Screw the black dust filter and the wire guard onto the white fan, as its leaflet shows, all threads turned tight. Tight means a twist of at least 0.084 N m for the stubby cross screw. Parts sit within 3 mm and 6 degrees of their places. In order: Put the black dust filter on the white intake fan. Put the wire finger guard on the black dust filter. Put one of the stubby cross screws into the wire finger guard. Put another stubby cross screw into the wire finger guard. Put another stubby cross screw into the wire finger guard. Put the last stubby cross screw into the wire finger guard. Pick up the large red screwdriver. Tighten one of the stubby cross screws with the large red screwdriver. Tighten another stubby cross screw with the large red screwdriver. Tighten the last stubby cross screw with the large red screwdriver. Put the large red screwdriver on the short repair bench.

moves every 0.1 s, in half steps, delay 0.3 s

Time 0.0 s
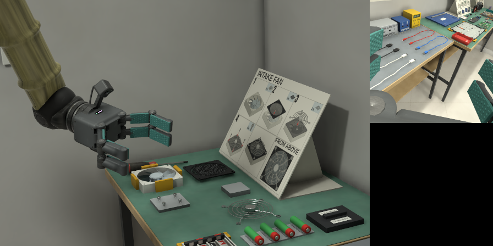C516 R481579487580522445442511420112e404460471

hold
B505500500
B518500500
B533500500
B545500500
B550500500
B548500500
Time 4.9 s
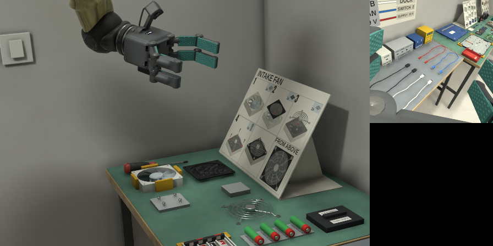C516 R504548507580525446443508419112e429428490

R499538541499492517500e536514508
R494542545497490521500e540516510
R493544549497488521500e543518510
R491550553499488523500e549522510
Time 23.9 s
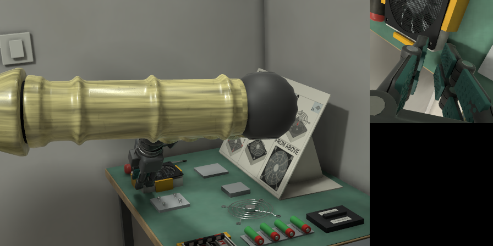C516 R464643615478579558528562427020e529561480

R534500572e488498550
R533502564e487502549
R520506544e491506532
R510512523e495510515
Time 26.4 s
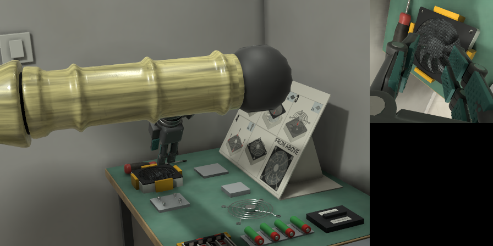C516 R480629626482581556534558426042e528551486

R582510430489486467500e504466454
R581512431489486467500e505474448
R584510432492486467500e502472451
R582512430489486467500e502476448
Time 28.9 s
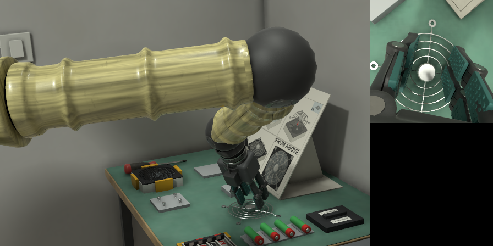C516 R534647583529587540581500441042e531540455

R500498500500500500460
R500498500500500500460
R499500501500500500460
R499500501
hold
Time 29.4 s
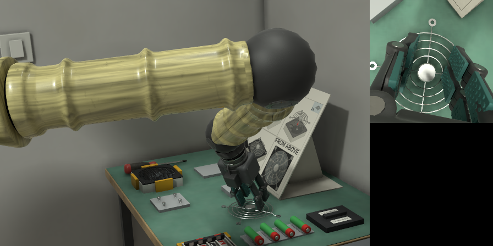C516 R534648583529587540581500441040e531540456

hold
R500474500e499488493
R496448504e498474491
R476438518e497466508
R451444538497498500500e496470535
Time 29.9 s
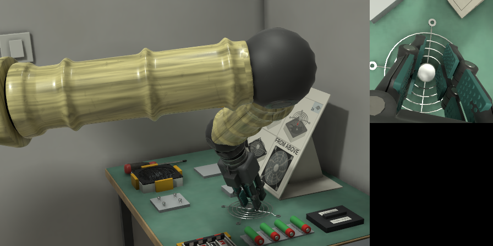C516 R534648583529587540581500441024e531540456

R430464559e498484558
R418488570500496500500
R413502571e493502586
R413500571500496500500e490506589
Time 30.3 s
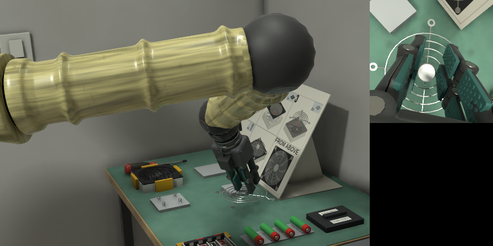C516 R530636587529587540581500441026e530534457

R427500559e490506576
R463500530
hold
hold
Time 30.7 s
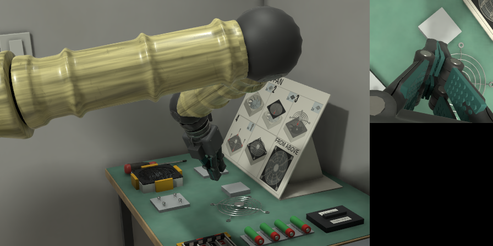C516 R512635602528587540582500443000e529534475

R513492488500500500540
R527486476500500500540
R548488458501500499540e508492440
R564496443503498500525e509500423
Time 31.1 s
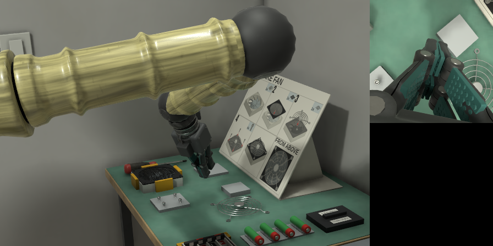C516 R507635606528587541582500443000e528534480

R572500437e508502415
R569504442e505502427
R548518460e503512455
R528536481
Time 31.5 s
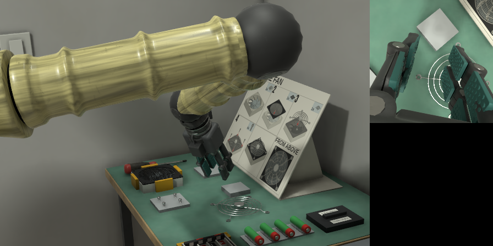C516 R516633598528586542583500444041e529533469

R516546494
R507548499500500500500
R501538502e502528509
R500526503
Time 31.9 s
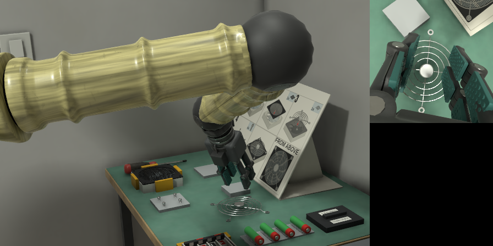C516 R527637589528586542583500444041e530535458

R499514501
R500502503
hold
hold
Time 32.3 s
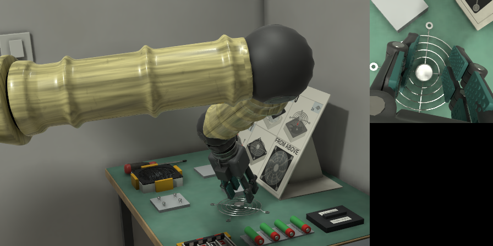C516 R529645589527587542583501444041e531540460

R497504500
R494508500499498499500
R494510500
R497508500499500501500
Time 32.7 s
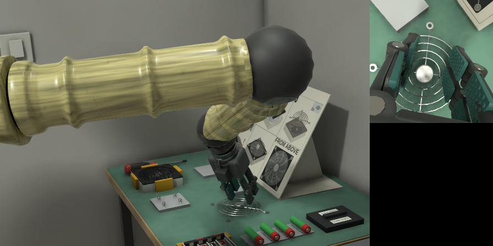C516 R529646589528586542583500444041e531540460

hold
R500500500500500500500
hold
R499500501500500500460
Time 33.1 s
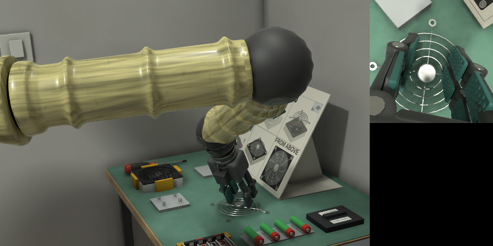C516 R528648589527587541583500445041e531541461

R499500501500500500460
R500500500500500500462
hold
hold
hold
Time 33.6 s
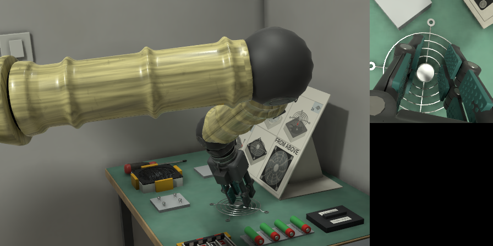C516 R528648589527587542583500445025e531541461

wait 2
R497484500
R497468500e499484487
R499452501e498476489
R494448505e498472494
R476458521e498476513
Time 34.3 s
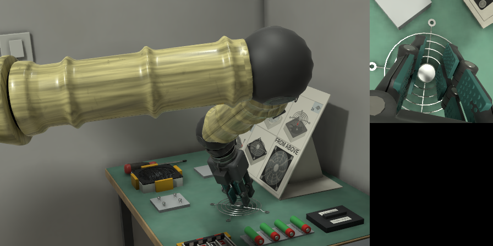C516 R528647589527587541583500445024e531540461

R457470538e496484541
R442486549e497494554
R434494553e494500566
R434500553500498500500e493502568
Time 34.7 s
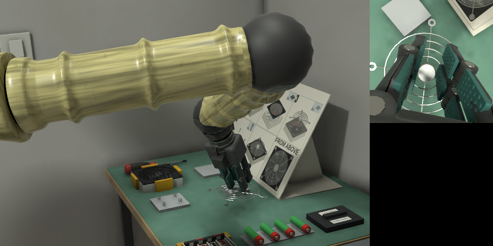C516 R526637590527587542584500445024e530535460

R434500553e492506566
R434500555e490508567
R433498557501498499500e487506570
R433500557e486506569
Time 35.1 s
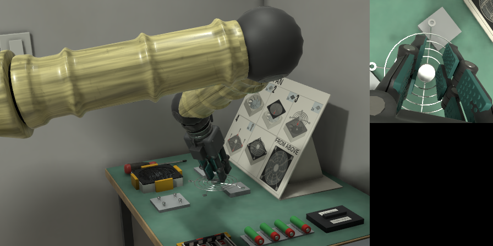C516 R514635600527587541583500445024e529534473

R434500553e483506568
R434500553e482506567
R436498554501498501500e479506567
R436498554e477508565
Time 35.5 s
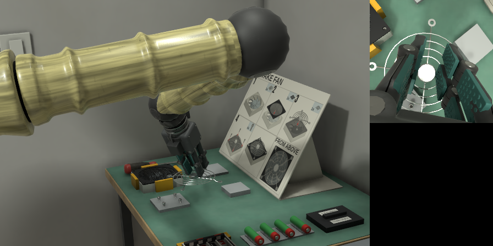C516 R499635613527587542584500446024e526536489

R434498553e473506569
R434500553e472506568
R436500554e470510566
R459506547500498500500
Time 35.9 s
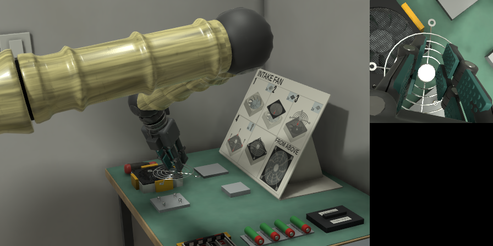C516 R485635625526587543585500447024e522537503

R481514536
R496510520
hold
R500498500
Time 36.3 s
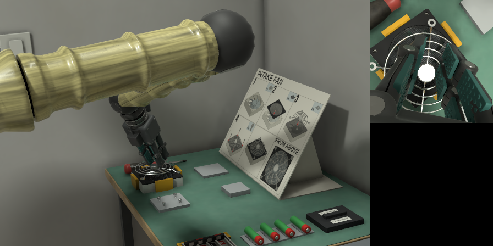C516 R473636636526587542585500447024e516539517

hold
R501500501
R505506506
R508510512
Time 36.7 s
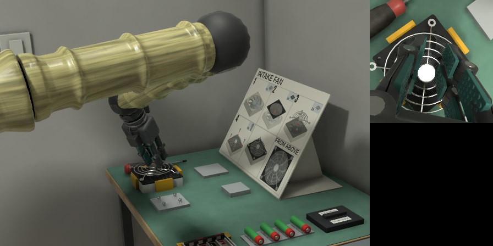C516 R472637638526587543585500448024e514540520

R508512512e497516508
R504512507
R503510503500500500500
R500508503
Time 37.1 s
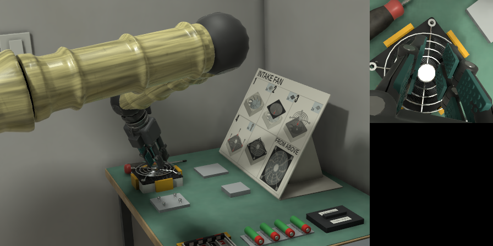C516 R473639640526587543585500448024e514540520

R498504501
hold
hold
hold
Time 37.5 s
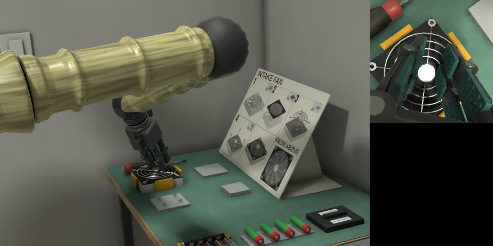C516 R474641641526587542585500448024e514542521

R500498500500500500511
hold
hold
hold
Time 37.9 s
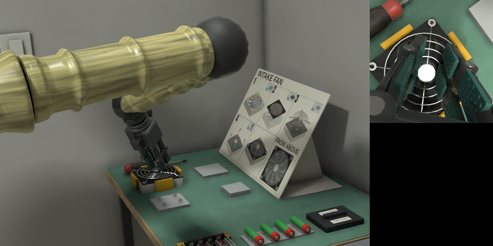C516 R474641641526587543585500448024e514542521

R500498500
R500490500
R499482499500504500484
R501482492500518506500e502496496
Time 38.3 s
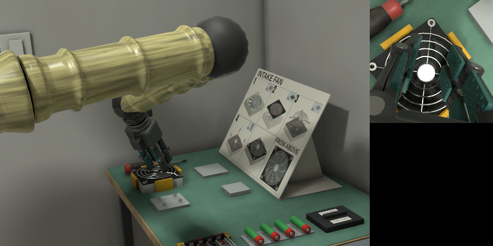C516 R474640641526587543585500448036e514542521

R504486483501532510500e503506495
R510492475502546514500e505512493
R510496472502556517500e506518492
R509502471500558518500e506524492
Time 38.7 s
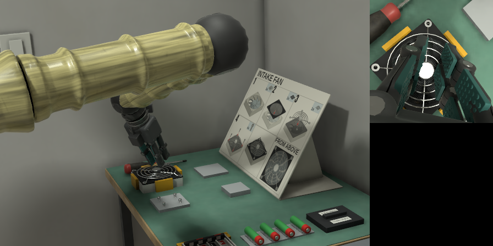C516 R474637640527587540580502440020e514541521

R510500472500558516500e505518493
R512500471500560516500e503518495
R509500471500560518500e506516489
R509500471500558518500e506518489
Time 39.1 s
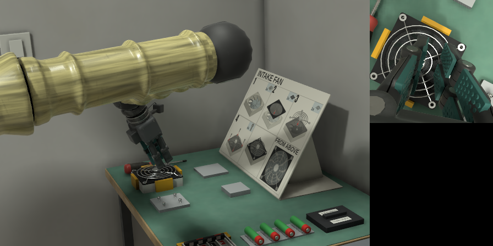C516 R476637634530591530549512414020e515544519

R510500472502560517500e508522488
R509502471502558517500e508524485
R509500471502558517500e510518481
R509500471500558518500e508522482
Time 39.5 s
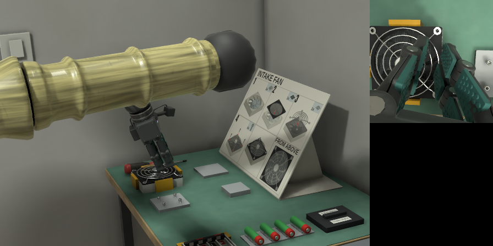C516 R478636627529594517505516401020e517548516

R509500471500558518500e510522478
R509502471500558518500e512520474
R510500472502560517500e512524471
R510500472502560517500e512526468
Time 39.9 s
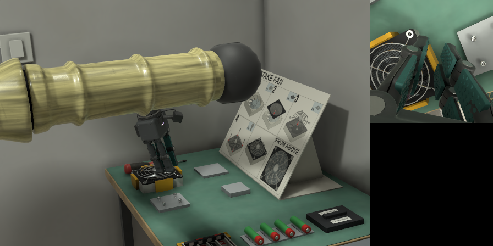C516 R480637621521598507460515409020e519553512

R507504472500558518500e512522468
R507516472500558518500e511530467
R509528474500554516500e509538465
R507538483501534510500
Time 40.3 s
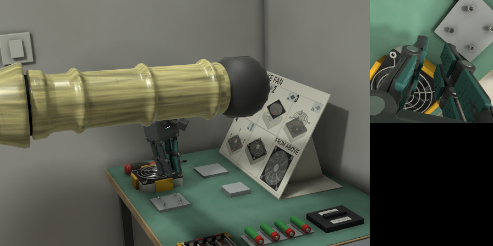C516 R482637616511599502427510432020e521558506

R502540493500514506500
R497522500
R497506500500502500500
hold
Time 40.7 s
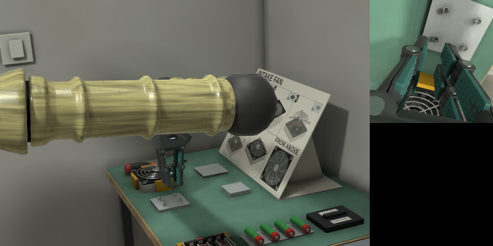C516 R484643610500600500407500463020e523564499

R500500500
hold
R499510501
R499520501e499514499
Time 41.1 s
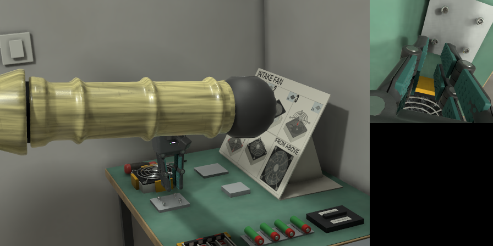C516 R484645610500600500406500465020e523566499

R500522500e497518503
R501516501
R501508501
hold
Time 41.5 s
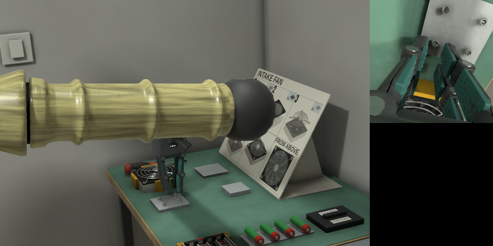C516 R484648610500600500406500465020e523567499

hold
R500500500500500500480
hold
hold
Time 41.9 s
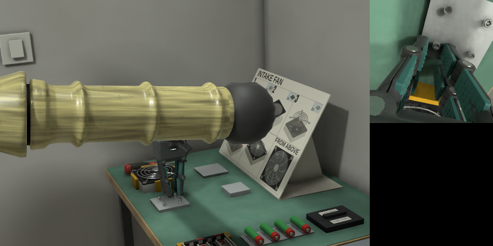C516 R484650610500600500406500465020e523568499

hold
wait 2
R499474501
R499450501500502500500e504476496
R504440507500520500500e503476500
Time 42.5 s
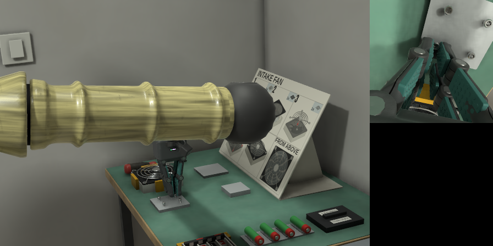C516 R484650610500600500407500465008e523568499

R506450516500540500500e499480508
R510470523500554500500e496490514
R511490528500560500500e493500519
R513500526500562500500e492506521
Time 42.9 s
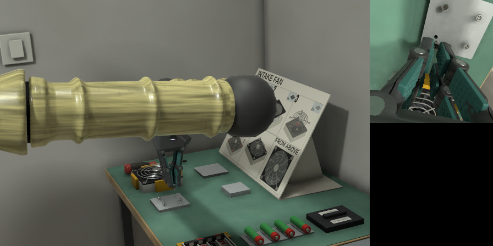C516 R484642611500600500405500470008e523565499

R513500526500564500500e492506521
R511500525500562500500e492508518
R511498528500564500500e490510522
R511498528500564500500e490508522
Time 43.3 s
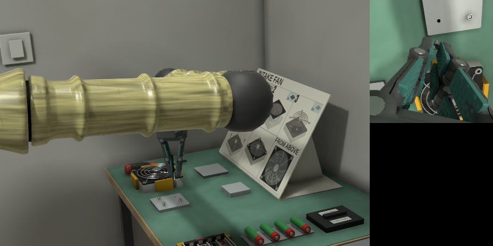C516 R487638617500600500401500513008e522564503

R513500526500564500500e492504518
R513500526500564500500e490504522
R513500526500562500500e490506519
R511500528501564499500e490506519
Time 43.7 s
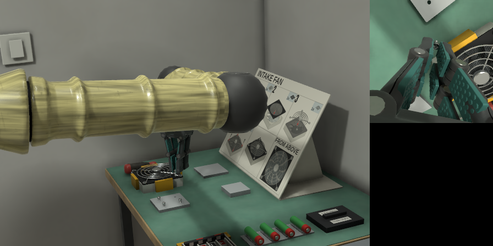C516 R489637622500600500418500558008e520566507

R510502526501562499500e490506519
R509508519500550500500e492506515
R508514515500536500500e492512512
R502512509500518500500
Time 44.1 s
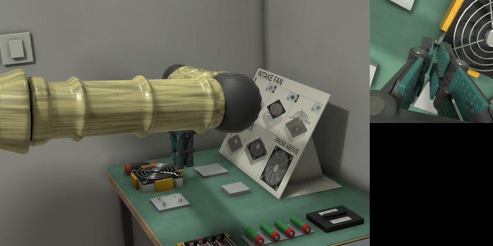C516 R492638628500600500455500589008e518567512

hold
R500498500
R500498500501500499500
hold
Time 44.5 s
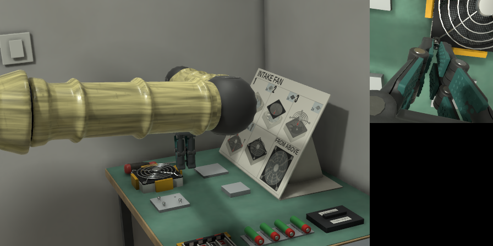C516 R494640631500600500481500598008e516569514

hold
R500506500
R500514500
R500516500
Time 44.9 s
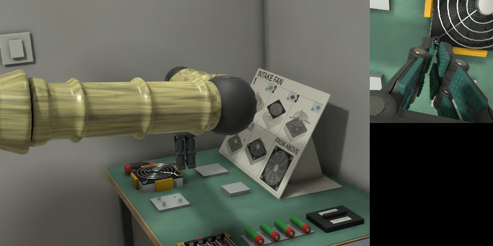C516 R494640632500600501481500598008e516568514

R500512500
R500510500
R499510498
hold
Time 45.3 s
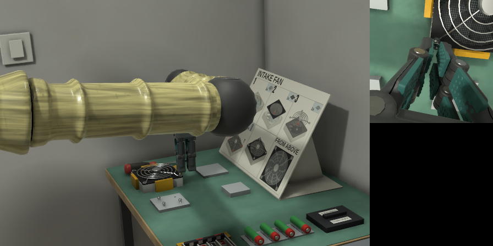C516 R494642632500600500481500598008e516569514

hold
R500502500
hold
hold
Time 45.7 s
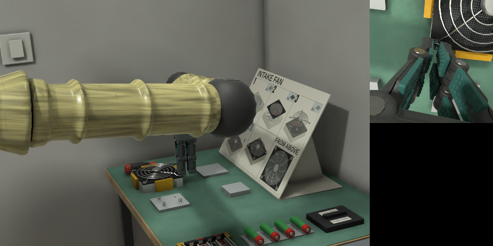C516 R494644632500600501481499598008e516570514

R499502501
hold
R497502500
hold
R499502499
R500502497
hold
R501502499
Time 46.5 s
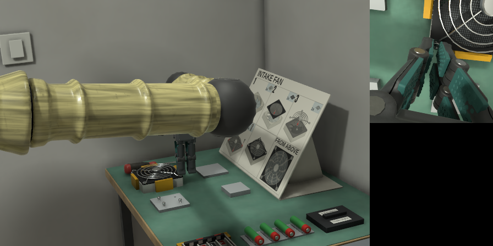C516 R494644632500600501481499598008e516570515

R501500502
hold
hold
hold
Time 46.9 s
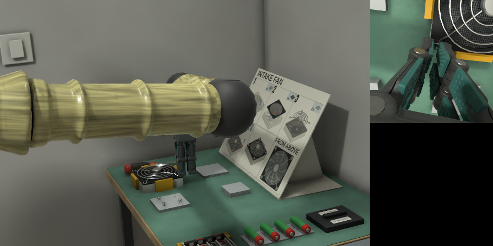C516 R494644631500600501481499598008e516570514

hold
R499500501
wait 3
R500500500500500500510
R500500500500500500507
hold
hold
R499496499500498500505e500506500
